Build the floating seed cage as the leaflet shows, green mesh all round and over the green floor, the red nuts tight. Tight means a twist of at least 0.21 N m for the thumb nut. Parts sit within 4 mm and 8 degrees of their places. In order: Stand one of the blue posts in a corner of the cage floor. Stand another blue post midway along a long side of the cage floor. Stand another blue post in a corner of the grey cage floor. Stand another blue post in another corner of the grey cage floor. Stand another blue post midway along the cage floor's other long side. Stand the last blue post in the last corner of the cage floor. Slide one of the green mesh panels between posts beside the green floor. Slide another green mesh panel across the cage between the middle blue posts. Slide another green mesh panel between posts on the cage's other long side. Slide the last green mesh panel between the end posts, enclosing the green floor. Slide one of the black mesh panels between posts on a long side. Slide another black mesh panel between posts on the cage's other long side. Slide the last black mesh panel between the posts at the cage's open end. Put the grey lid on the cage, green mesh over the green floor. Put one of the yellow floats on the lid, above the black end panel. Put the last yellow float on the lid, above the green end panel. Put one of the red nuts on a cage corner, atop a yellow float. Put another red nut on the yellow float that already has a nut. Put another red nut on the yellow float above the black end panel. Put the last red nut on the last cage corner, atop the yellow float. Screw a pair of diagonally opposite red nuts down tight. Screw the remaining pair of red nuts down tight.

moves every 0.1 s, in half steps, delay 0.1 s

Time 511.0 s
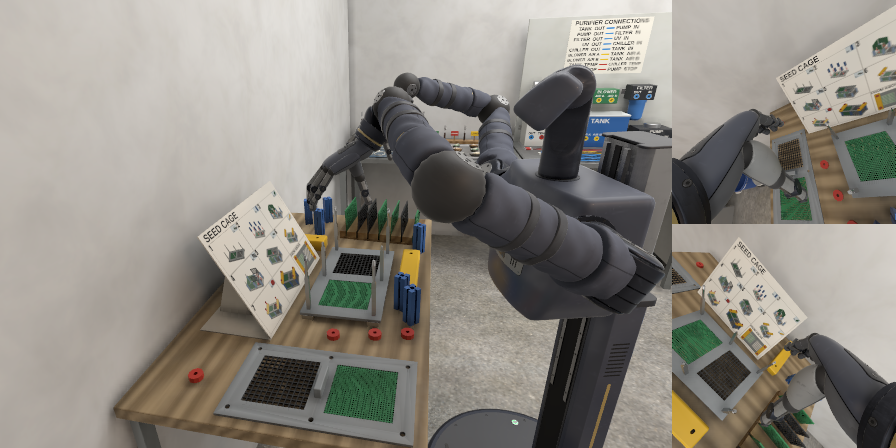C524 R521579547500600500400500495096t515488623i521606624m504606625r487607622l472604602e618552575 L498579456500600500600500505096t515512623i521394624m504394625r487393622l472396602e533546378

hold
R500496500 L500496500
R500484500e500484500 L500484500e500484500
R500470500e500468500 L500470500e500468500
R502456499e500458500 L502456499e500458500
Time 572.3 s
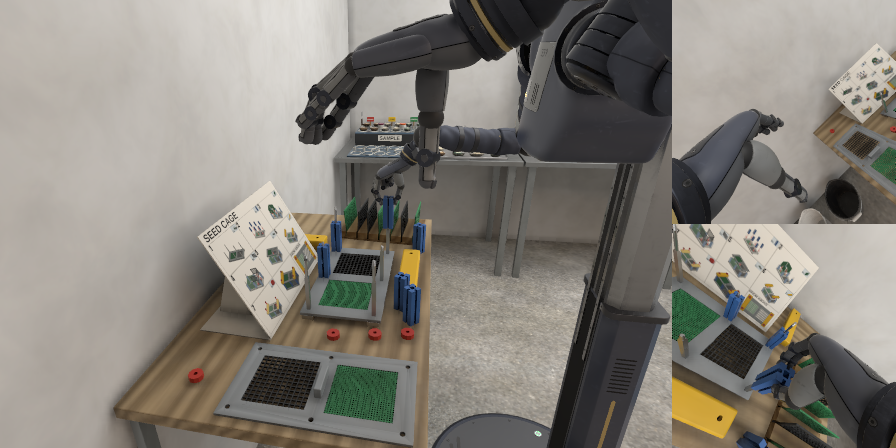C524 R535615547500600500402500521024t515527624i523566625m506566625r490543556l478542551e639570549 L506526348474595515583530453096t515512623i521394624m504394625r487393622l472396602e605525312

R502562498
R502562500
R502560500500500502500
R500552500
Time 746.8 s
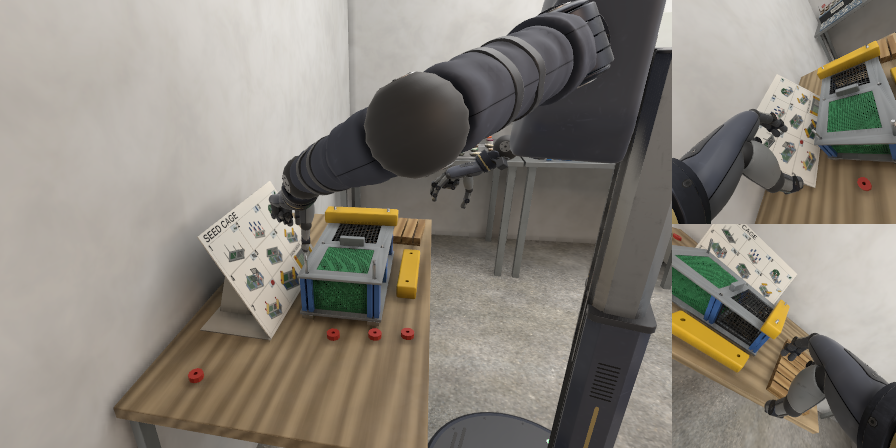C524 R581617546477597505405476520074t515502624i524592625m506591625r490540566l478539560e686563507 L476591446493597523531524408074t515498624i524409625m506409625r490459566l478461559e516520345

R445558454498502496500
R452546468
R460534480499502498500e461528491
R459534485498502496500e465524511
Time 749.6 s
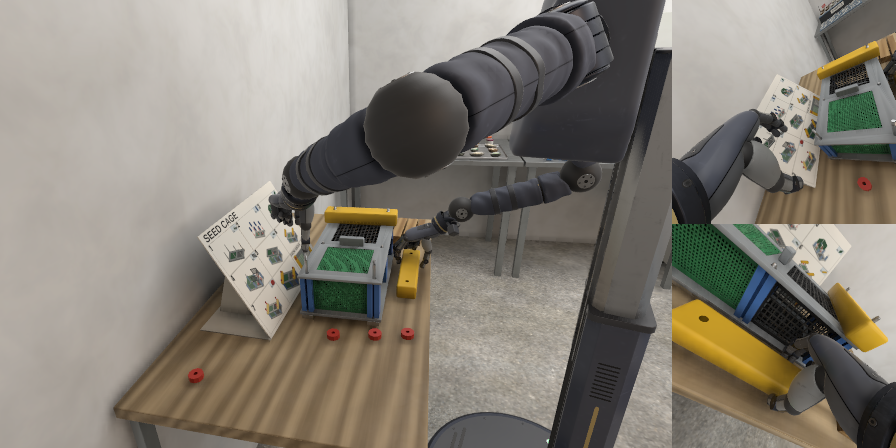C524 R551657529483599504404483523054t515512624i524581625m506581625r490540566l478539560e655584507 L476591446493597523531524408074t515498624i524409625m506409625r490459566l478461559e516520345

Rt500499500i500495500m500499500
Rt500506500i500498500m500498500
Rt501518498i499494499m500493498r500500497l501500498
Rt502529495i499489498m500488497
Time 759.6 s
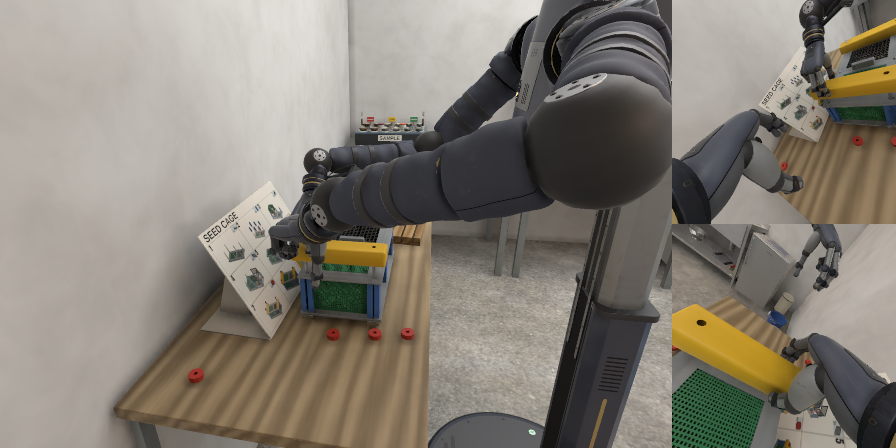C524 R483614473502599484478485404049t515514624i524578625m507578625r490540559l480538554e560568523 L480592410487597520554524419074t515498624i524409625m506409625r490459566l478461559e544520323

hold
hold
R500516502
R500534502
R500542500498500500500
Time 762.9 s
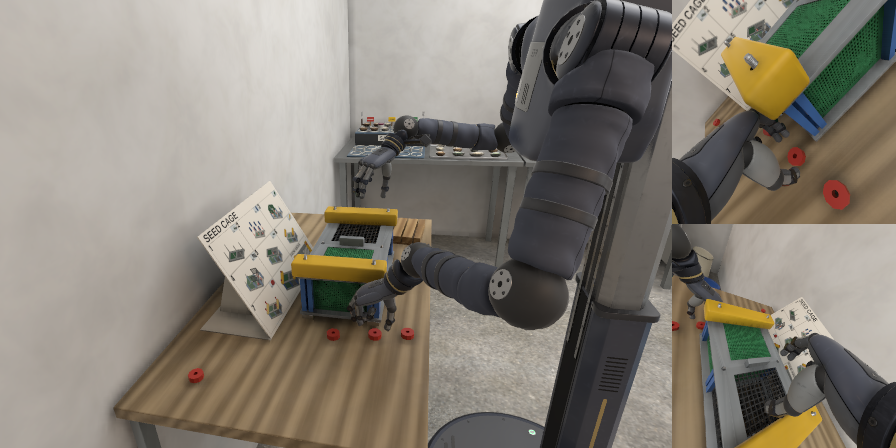C524 R523600531481597484420475445075t514502625i524591626m507592625r491540566l479539559e625569555 L516652449500600499589500454050t515485624i523421626m506421625r490459566l479461560e558579364

R560478587500534502500e584474492
R558476587501534504500e578478481
R558478585501534504500e570482472
R560478585500532502500e563486470
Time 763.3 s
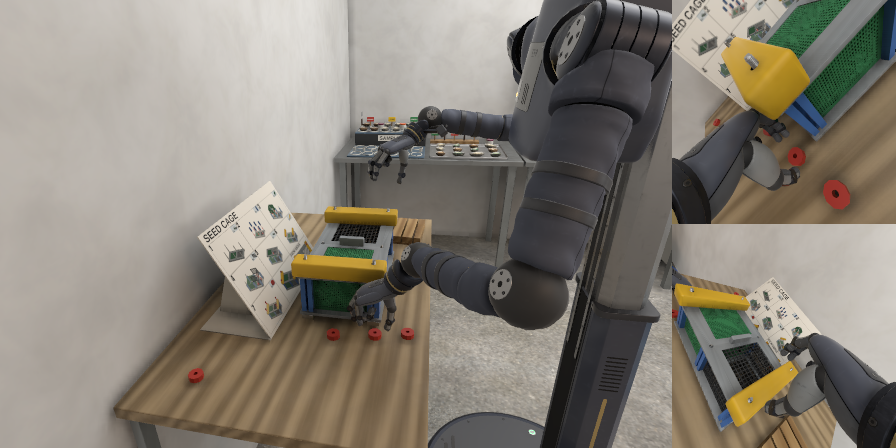C524 R535594551475596490409473468075t514502625i524591626m507592625r491540566l479539559e644563554 L516652449500600499589500454050t515485624i523421626m506421625r490459566l479461560e558578364

R560478585500532502500
R557478584500528502500
R552480577500520502500
R543484566502512502500
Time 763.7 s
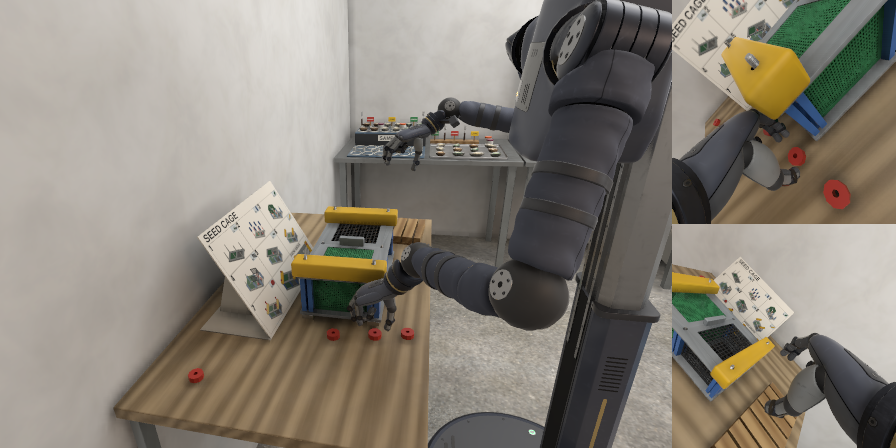C524 R548589569471596496405471488075t514502625i524591626m507592625r491540566l479539559e656560547 L516652449500600500589500454050t515485624i523421626m506421625r490459566l479461560e558578364

R531490546502506500500
R516494525
R507498511
hold
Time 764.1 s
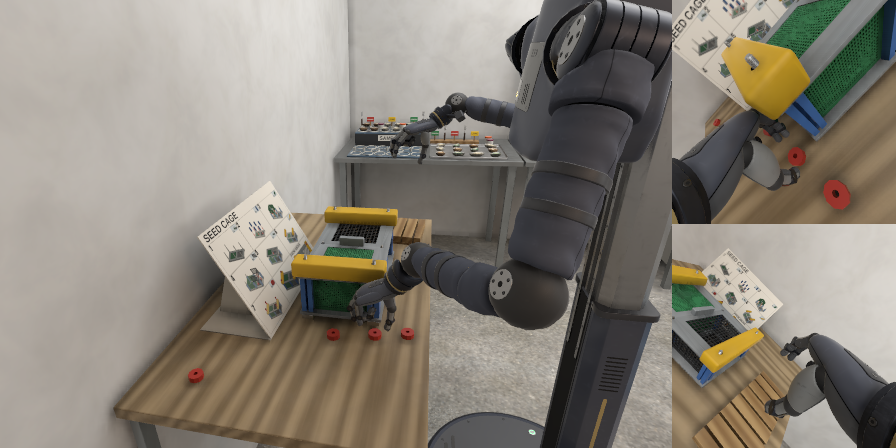C524 R554587578471596498405471492075t514502625i524591626m507592625r491540566l479539559e659558546 L516652449500600499589500454050t515485624i523421626m506421625r490459566l479461560e558578364

hold
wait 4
R498500498
hold
hold
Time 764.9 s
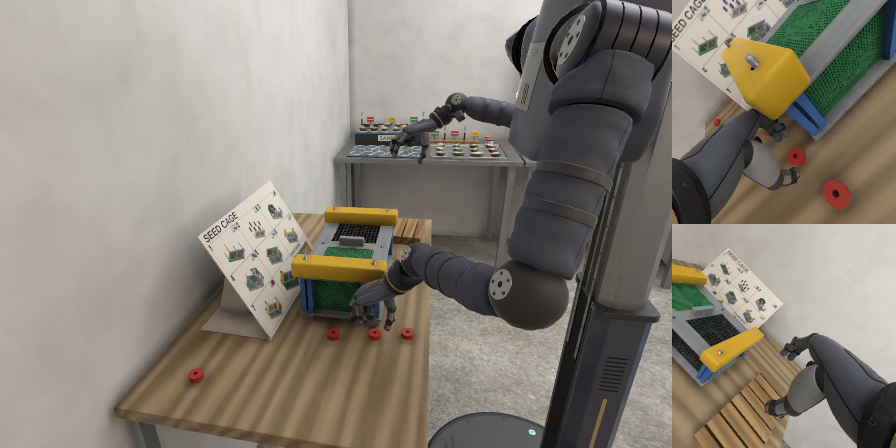C524 R554587578471596498405471492075t514502625i524591626m507592625r491540566l479539559e659558546 L516652449500600499589500454050t515485624i523421626m506421625r490459566l479461560e558578364

L500516500t500497500i500503500m500502500
L502530500t500495500i500505500m500504500
L502536500t500495500i500505500m500504500
L502532500502500500500t500496500i500506500m500504500
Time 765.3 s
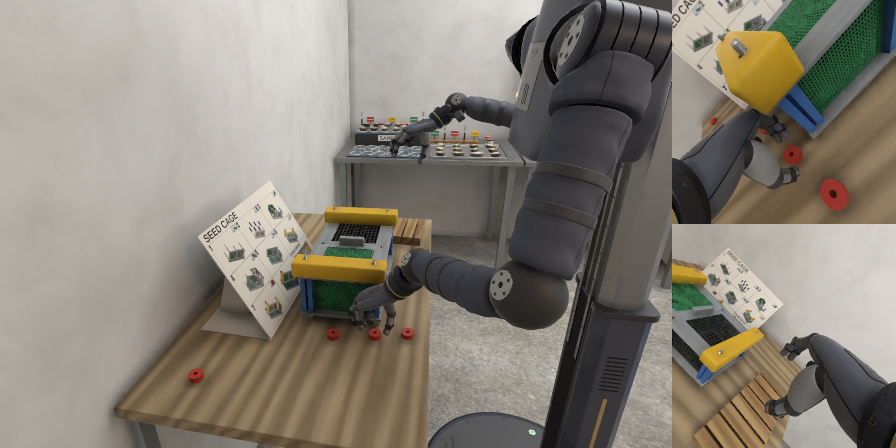C524 R554587578471596498405471492075t514502625i524591626m507592625r491540566l479539559e659558546 L516657449500600499589500454043t515482624i523424626m506424625r490459566l479461560e559579365

L502518500t500496500i500506500m500504500
Lt500496500i500506500m500504500
L500500498t500496500i500506500m500504500
Lt500496500i500506500m500504500
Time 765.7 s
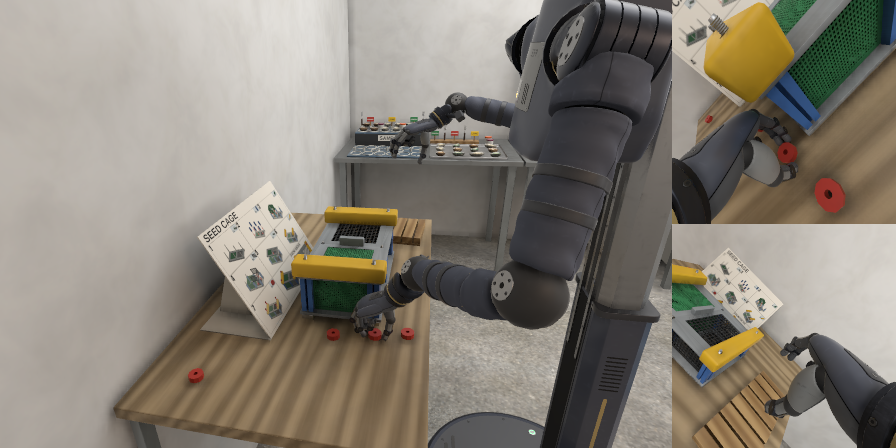C524 R554587578471596498405471492075t514502625i524591626m507592625r491540566l479539559e659558546 L516660449500600500589500454033t515477624i523431626m506428625r490459566l479461560e560580366

L500500500t500496500i500506500m500504501
Lt500501500i500502500m500504501
Lt500501500m500505500
Lm500506499
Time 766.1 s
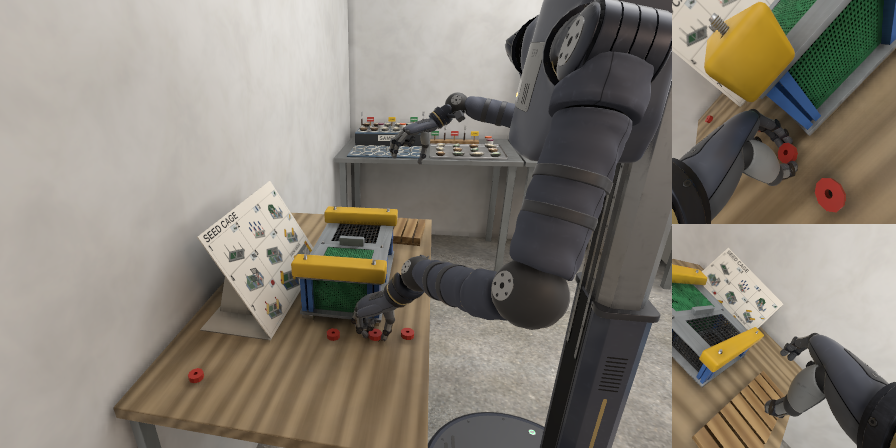C524 R554587578471596498405471492075t514502625i524591626m507592625r491540566l479539559e659558546 L516660449500600500589500454028t515477625i524435626m506434626r490459566l479461560e560580366

Lm500506500
Lt500495499i500504499m500501499r500500499
Lt500490498i500506498m500502498r500500498l500500498
Lt501486497i499506498m500503498r500500497
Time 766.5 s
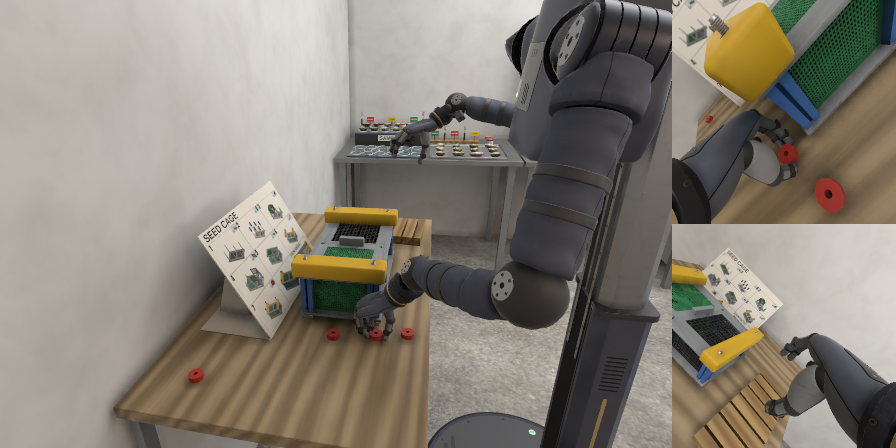C524 R554587578471596498405471492075t514502625i524591626m507592625r491540566l479539559e659558546 L516660449500600500589500454026t515477625i524437626m506436626r490459566l479461560e560580366

Lt501488498r500500497l501500497
L500496500t501491498i499504499r500500497
L500484500r499500497l501500497
L500466500r499500497
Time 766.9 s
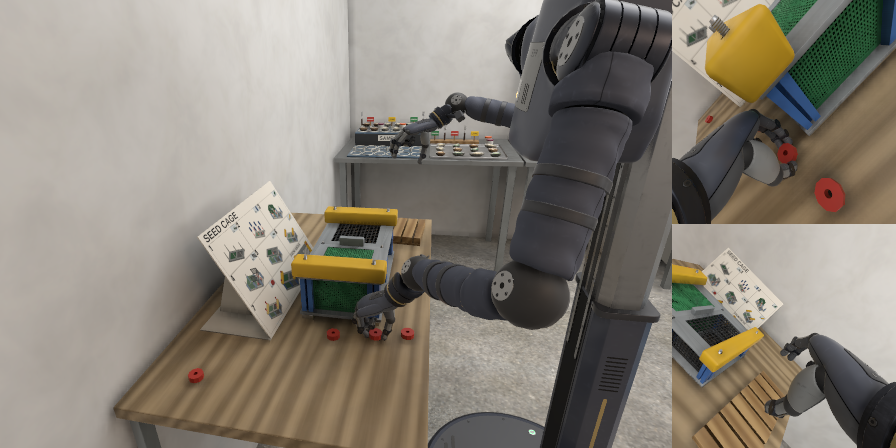C524 R554587578471596498405471492075t514502625i524591626m507592625r491540566l479539559e659558546 L516659449500600500589500454024t515476624i524437625m506436625r491460562l479461556e560580366

L500440500r500500497l500500498
L500418500r500499497l500500498e479480472
L498402500
L500396500500502498500t500490498i499505498m500505498r500499498l500499498
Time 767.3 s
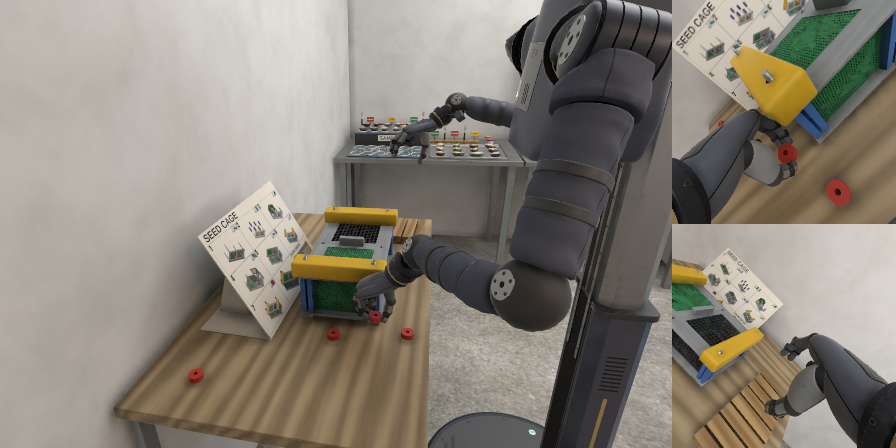C524 R554587578471596498405471492075t514502625i524591626m507592625r491540566l479539559e659558546 L516645449500600500589500454024t515476624i524437625m506436625r490459559l479461553e558577362

L500394502500508498500t501489498i499506498r500499498
L499396506500516500500t501488498
L500400516500520500500r499499499l500499499e456472493
L501408524500522500500r499499499e452474505
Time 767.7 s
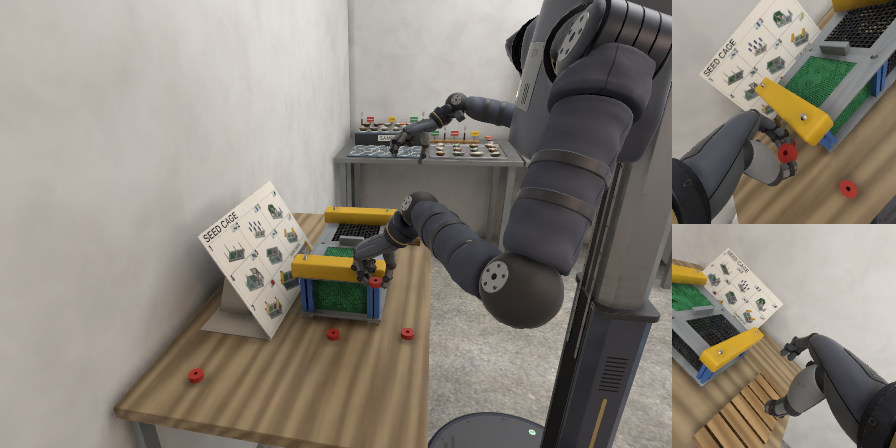C524 R554587578471596498405471492075t514502625i524591626m507592625r491540566l479539559e659558546 L516622450500600500585500447024t515475624i524437625m507436625r490458557l479460552e552573357

L502434534500518500500l500499499
L501464541500514498500t501490498i499505499r500499499
L502488547500512498500t500491498m499504499
L504504546500510500500t500492498i499504499
